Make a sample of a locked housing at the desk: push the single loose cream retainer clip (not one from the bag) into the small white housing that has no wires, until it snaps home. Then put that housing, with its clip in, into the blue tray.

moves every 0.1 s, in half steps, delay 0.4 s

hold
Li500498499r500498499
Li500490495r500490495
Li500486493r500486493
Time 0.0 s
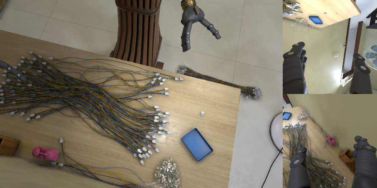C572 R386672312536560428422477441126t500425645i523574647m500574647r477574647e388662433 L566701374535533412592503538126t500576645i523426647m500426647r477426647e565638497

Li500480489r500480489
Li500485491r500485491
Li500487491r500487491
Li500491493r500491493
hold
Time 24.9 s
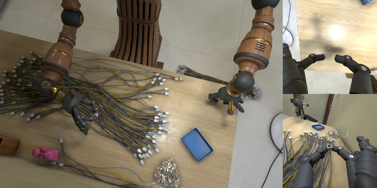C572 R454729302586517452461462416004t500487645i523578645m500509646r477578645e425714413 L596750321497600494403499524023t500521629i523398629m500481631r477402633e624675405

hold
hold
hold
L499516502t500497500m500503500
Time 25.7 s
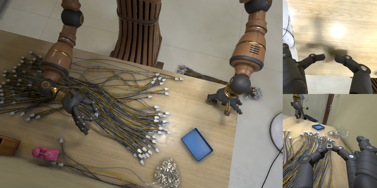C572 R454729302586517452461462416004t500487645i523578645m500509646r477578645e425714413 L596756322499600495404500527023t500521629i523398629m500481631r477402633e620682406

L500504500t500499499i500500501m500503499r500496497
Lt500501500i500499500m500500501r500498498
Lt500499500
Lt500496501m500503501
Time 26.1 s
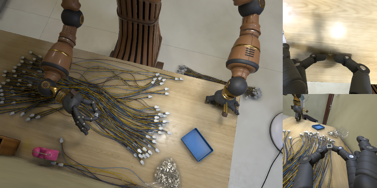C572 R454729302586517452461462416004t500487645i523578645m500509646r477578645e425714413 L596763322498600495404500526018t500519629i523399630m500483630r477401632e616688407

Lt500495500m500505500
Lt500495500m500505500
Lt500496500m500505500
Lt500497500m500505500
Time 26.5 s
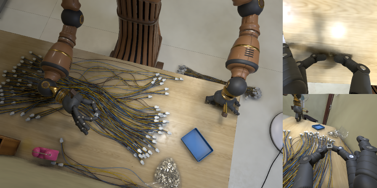C572 R454729302586517452461462416004t500487645i523578645m500509646r477578645e425714413 L596763322499600495404500526017t500519629i523397629m500484631r477398630e616688407

Lt500496500m500505500
Lt500499500m500503500
Lt500499498m500504497r500501501
Lt500496496i500504503m500508494r500506505
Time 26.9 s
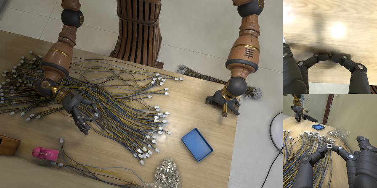C572 R454729302586517452461462416004t500487645i523578645m500509646r477578645e425714413 L596763322499600495404500526006t500513629i523397629m500490631r477398629e616688407

Lt500494495i500507506m500511492
Lt500494496m500510494r500506505
Lt500493496i500506505m500511494r500506505
Li500506505r500506505
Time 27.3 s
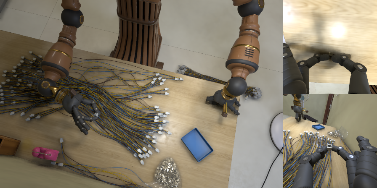C572 R454729302586517452461462416004t500487645i523578645m500509646r477578645e425714413 L596763322499600495404500526004t500513629i523398629m500491631r477398630e616688407

Li500507505r500506505
Lr500507505
L500498500r500507505
L501484498i500505503
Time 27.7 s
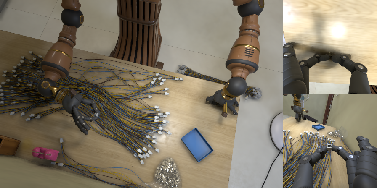C572 R454729302586517452461462416004t500487645i523578645m500509646r477578645e425714413 L596763322499600495404500526004t500513629i523405635m500492631r477403634e616688407

L499466496499496504500r500506504
L487444494500490508500i500504502r500505503
L471432494501482513500i500504502r500504502
L456440494503476518500i500505503r500504502
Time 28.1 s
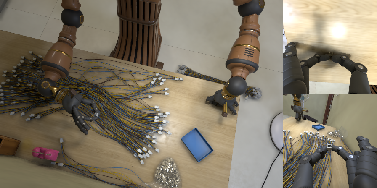C572 R454729302586517452461462416004t500487645i523578645m500509646r477578645e425714413 L596762322499600495404501526004t500513629i523409639m500492631r477407637e616688407

L445456495504472522500i500505503r500504502
L440468491506470523500r500505502
L438476491506470523500
L436482490507470525500r500504502
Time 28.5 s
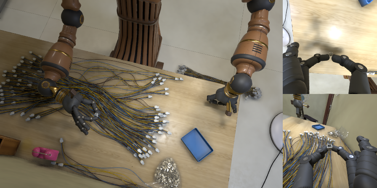C572 R455729302586517452461462416004t500487645i523578645m500509646r477578645e425714413 L592750321493600494402494516004t500513629i523415642m500492631r477414641e621679405

L436484490507472525500r500504502
L435484488510472524500
L433484487510474524500
R500500500 L430486484512474524500
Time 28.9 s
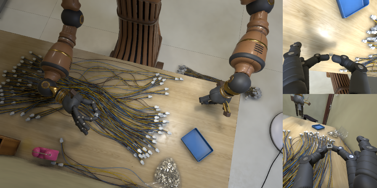C572 R454729302586517452461462416004t500487645i523578645m500509646r477578645e425714413 L578743319477597495403477493004t500513629i523419644m500492631r477419644e620680402

R498500499 L426484481514476525500
L426482481513476527500
L428482482515478527500
L426482481518480526500
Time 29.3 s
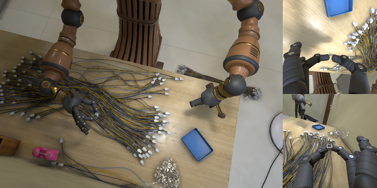C572 R455729302586517452461462416004t500487645i523578645m500509646r477578645e425714413 L563740316461592496412461471004t500513629i523419644m500492631r477422645e614688400

L426484481518480526500
R502500499 L424484481520480526500
L423482480521484527500
L420482481521486527500
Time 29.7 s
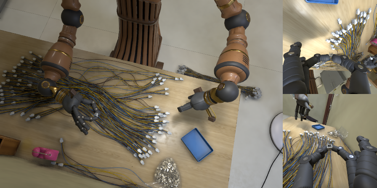C572 R454729302586517452461462416004t500487645i523578645m500509646r477578645e425714413 L546736312444583498428450452004t500513629i523419644m500492631r477422645e604697396

L418482481521488527500
L414482482523490527500
L409482482526492526500
L404482485526494526500
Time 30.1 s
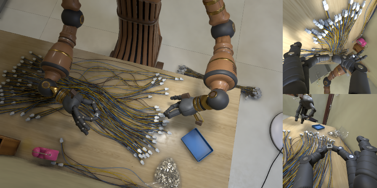C572 R455729302586517452461462416004t500487645i523578645m500509646r477578645e425714413 L529732307428570501447446435004t500513629i523419644m500492631r477422645e591704390

L402480487526496526500
L399480490526498524500
L395480495524500524500
L394482499523502521500
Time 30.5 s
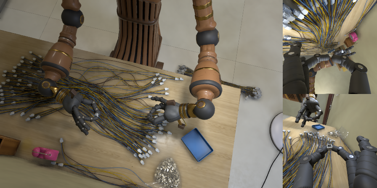C572 R455729302586517452461462416004t500487645i523578645m500509646r477578645e425714413 L509728303415553507463451421004t500513629i523419644m500492631r477422645e575709383

L396482501522502519500
L403488506516504515500
L412494508513504512500
L428498511510502507500
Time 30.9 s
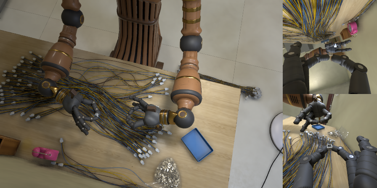C572 R455729302586517452461462416004t500487645i523578645m500509646r477578645e425714413 L486723301407534515472461412004t500513629i523419644m500492631r477422645e557711377

L443504511507502504500
L459508507
L471508506
L484506504
